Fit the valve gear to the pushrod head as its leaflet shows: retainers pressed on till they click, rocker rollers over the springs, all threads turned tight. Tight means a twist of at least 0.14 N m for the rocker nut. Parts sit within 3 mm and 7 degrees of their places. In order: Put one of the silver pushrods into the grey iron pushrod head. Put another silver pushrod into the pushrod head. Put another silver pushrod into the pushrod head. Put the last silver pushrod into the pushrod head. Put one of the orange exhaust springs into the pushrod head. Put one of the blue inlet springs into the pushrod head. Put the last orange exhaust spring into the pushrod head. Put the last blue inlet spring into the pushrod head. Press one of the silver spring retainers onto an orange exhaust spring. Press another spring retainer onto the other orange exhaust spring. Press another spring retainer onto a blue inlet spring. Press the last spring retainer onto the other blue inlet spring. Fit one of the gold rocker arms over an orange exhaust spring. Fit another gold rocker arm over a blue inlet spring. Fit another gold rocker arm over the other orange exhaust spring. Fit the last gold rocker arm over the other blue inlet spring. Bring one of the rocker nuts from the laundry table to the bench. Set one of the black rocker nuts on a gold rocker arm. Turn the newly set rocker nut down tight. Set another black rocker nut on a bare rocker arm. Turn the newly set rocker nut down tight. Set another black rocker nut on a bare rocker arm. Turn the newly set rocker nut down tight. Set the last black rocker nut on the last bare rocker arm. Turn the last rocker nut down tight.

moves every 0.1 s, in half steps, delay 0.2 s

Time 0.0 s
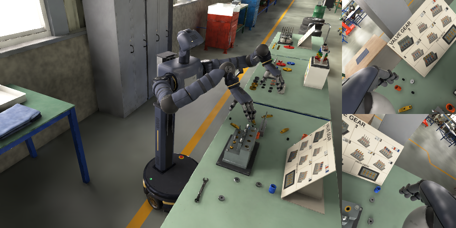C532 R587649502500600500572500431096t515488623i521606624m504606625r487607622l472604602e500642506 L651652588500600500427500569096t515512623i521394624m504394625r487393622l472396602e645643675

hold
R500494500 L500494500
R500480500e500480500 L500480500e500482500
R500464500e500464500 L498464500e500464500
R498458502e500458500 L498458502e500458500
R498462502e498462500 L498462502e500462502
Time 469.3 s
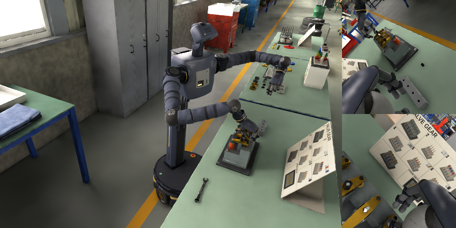C532 R606696513500600500599500483018t518533623i524567626m506566625r490540566l479539560e505671521 L673682628500600500562500579023t515473624i524434625m506434625r491460566l479461559e660647715

R483502508t497494501
R490500513t500495501
R494500515t502496501
R500500516t504498501
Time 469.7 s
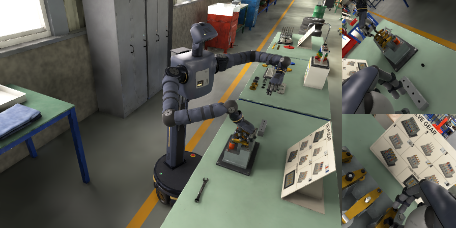C532 R602696513500600500599500483023t510528624i524567626m506566625r490540566l479539560e502671521 L673682627500600500562500578023t515473624i524434625m506434625r491460566l479461559e660647715

R506500515t505500500
R512498514t506502500
R517498508t504504499
R518500498t503506499
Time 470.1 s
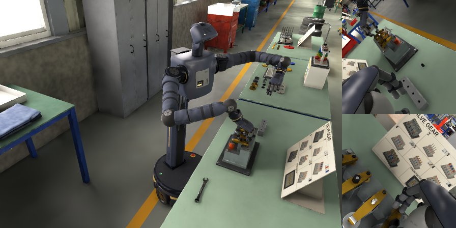C532 R602696516500600500599500483029t513523625i524567626m506566625r490540566l479539560e501671521 L673682627500600500562500578023t515473624i524434625m506434625r491460566l479461559e660647715

R517500492t502508499
R514500486t500509499
R506500481t498508499
R498500480t496506499
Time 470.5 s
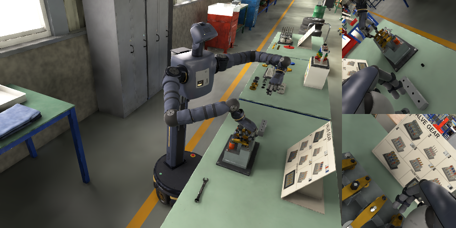C532 R605696516500600500599500483027t519524625i524567626m506566625r490540566l479539560e505671521 L673682627500600500562500578023t515473624i524434625m506434625r491460566l479461559e660647715

R492500479t494502499
R486500484t494498500
R481502492t496496501
R482502500t497493501
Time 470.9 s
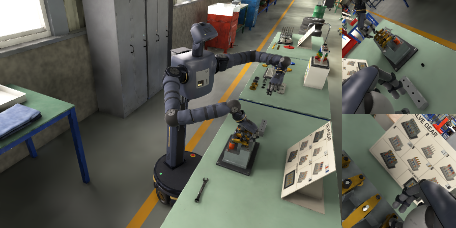C532 R605696512500600500599500483017t516534623i524567626m506566625r490540566l479539560e505671521 L673682627500600500562500579023t515473624i524434625m506434625r491460566l479461559e660647715

R485502508t499492502
R488500513t501493501
R492500517t504493502
R502498518t505496501
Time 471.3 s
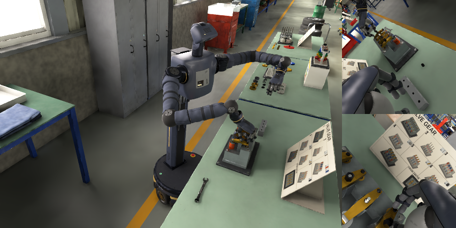C532 R602696512500600500599500483022t510530624i524567626m506566625r490540566l479539560e502671521 L673682627500600500562500578023t515473624i524434625m506434625r491460566l479461559e660647715

R508500515t505499501
R513500512
R515500506t502503499
R516500498t501505499
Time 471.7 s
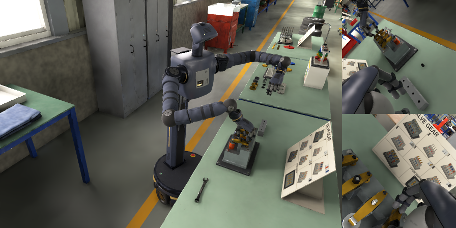C532 R602696516500600500599500483029t515522625i524567626m506566625r490540566l479539560e502672521 L673682627500600500562500578023t515473624i524434625m506434625r491460566l479461559e660647715

R515498492t500506499
R510498487t498505499
R504500482t496506499
R502500484
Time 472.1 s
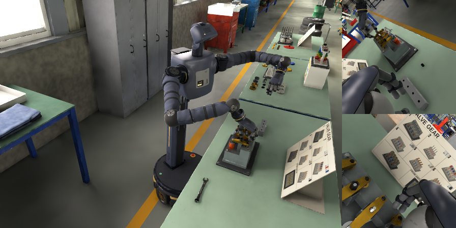C532 R605696516500600500599500483027t519524625i524567626m506566625r490540566l479539560e505672521 L673682627500600500562500578023t515473624i524434625m506434625r491460566l479461559e660647715

Rt492503499
Rt492500500
Rt494497500
Rt496495501
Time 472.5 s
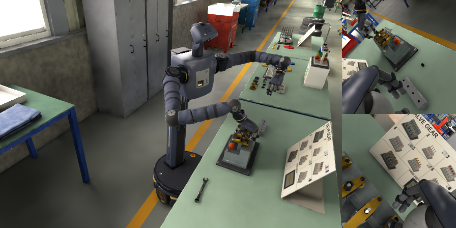C532 R606696514500600500599500483019t516532623i524567626m506566625r490540566l479539560e506671521 L673682627500600500562500578023t515473624i524434625m506434625r491460566l479461559e660647715

R495502495t498494501
R491502491t499494501
R487502490t500493501
R483502492t501492501
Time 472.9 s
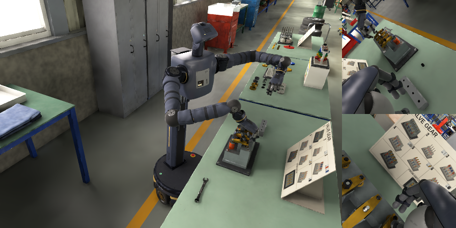C532 R606696513500600500599500483019t512532623i524567626m506566625r490540566l479539560e506671521 L673682627500600500562500578023t515473624i524434625m506434625r491460566l479461559e660647715

R480502500t502491502
R483500508t503494501
R490498513t503497501
R496500516t503500500
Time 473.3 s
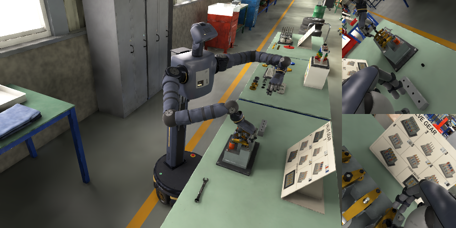C532 R602697512500600500599500483027t512524624i524567626m506566625r490540566l479539560e503671521 L673682627500600500562500578023t515473624i524434625m506434625r491460566l479461559e660647715

R502500516t501503500
R506500515t501505499
R511500511t501506499
R515500506t501507499
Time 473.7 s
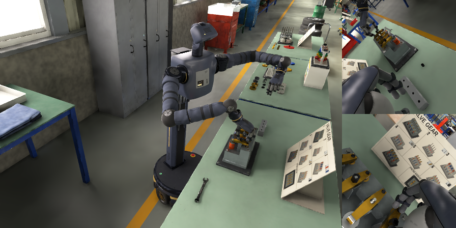C532 R602697515500600500599500483029t514522625i524567626m506566625r490540566l479539560e501672521 L673682627500600500562500578023t515473624i524434625m506434625r491460566l479461559e660647715

R516500498
R517500492t500508499
R514500486t498508499
R506500481t497507499
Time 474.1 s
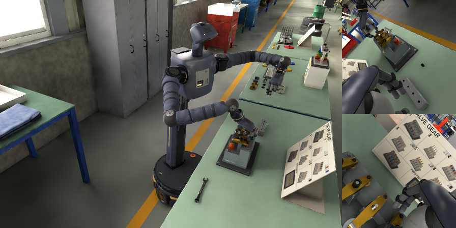C532 R604697516500600500599500483027t518524625i524567626m506566625r490540566l479539560e504672521 L673682627500600500562500578023t515473624i524434625m506434625r491460566l479461559e660647715

R498500480t495504499
R490500481t494500500
R486500486t496497500
R483500492t497495501
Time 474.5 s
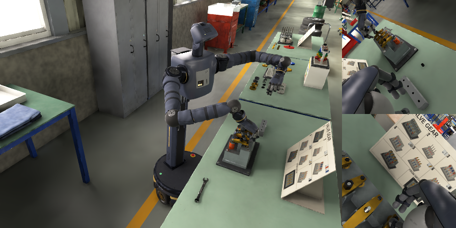C532 R606697513500600500599500483017t516534623i524567626m506566625r490540566l479539560e506672521 L673682627500600500562500579023t515473624i524434625m506434625r491460566l479461559e660647715

R484500500t499493501
R485500508t501494501
R490500513t502494501
R494500517t504495501
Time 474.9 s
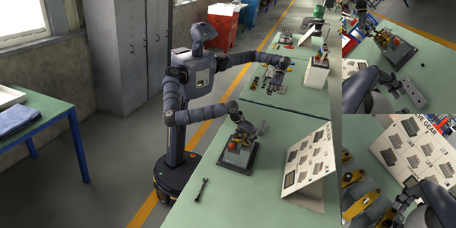C532 R602697512500600500599500483020t511531623i524567626m506566625r490540566l479539560e503672521 L673682627500600500562500578023t515473624i524434625m506434625r491460566l479461559e660647715

R500500518t504498501
R508500515t505500500
R513498512t504502500
R515500506t503503500
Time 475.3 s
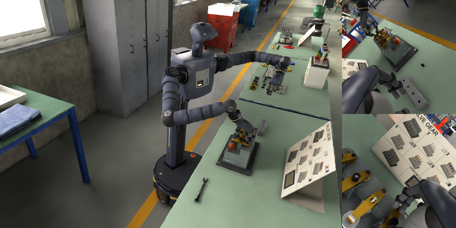C532 R601697515500600500599500483028t514523625i524567626m506566625r490540566l479539560e501672521 L673682627500600500562500578023t515473624i524434625m506434625r491460566l479461559e660647715

R516500498t502506499
R515500492t499505499
R510500487t498506499
R506500483t496505499
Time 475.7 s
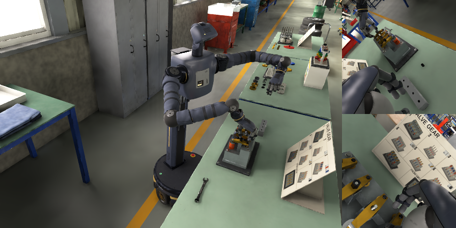C532 R605697516500600500599500483028t519524625i524567626m506566625r490540566l479539560e504672521 L673682627500600500562500578023t515473624i524434625m506434625r491460566l479461559e660647715

R498500480t494504499
R492500479t492502500
R486502482t492499500
R481502490t494495501
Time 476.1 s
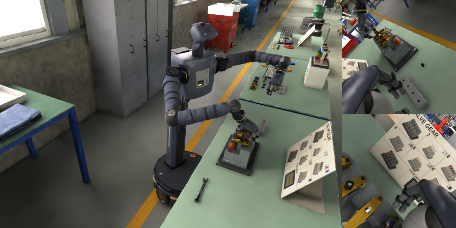C532 R606696514500600500599500483019t519532623i524567626m506566625r490540566l479539560e506672521 L673682628500600500562500579023t515473624i524434625m506434625r491460566l479461559e660647715

R480502500t496493501
R483500508t499493501
R488500513t501494501
R494500515t503496501
